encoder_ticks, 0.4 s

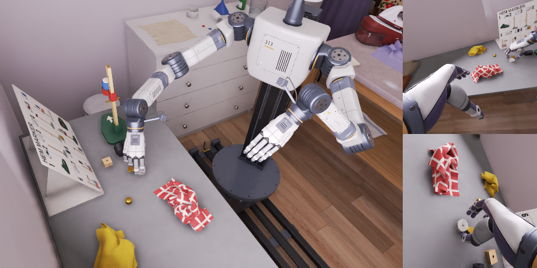R joints 64 26 -52 46 73 -58 -30, 746 -236 47, 0 0 -100, 80 60 0, 49, tips 15 15 124, 24 79 125, 7 79 125, -10 40 66, -21 39 60. L joints 64 36 -35 102 62 -90 43, 595 141 288, -6 -33 -94, -99 16 0, 96, tips 15 12 123, 21 -106 124, 4 -106 125, -13 -107 122, -28 -104 102. Torso joints 694. Base. Camera 1312 289 991, -64 -32 -70, -53 84 10
2775,2345,1457,2573,2884,1387,1706,49,15,15,124,24,79,125,7,79,125,-10,40,66,-21,39,60,2773,2454,1647,3213,2754,1021,2541,96,15,12,123,21,-106,124,4,-106,125,-13,-107,122,-28,-104,102,694,0,0,2048

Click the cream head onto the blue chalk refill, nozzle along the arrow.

2765,2340,1459,2561,2880,1403,1702,49,15,14,124,24,79,125,7,79,125,-10,40,66,-21,39,60,2773,2454,1647,3212,2754,1021,2541,96,15,12,123,21,-106,124,4,-106,125,-13,-107,122,-28,-104,102,694,0,0,2048
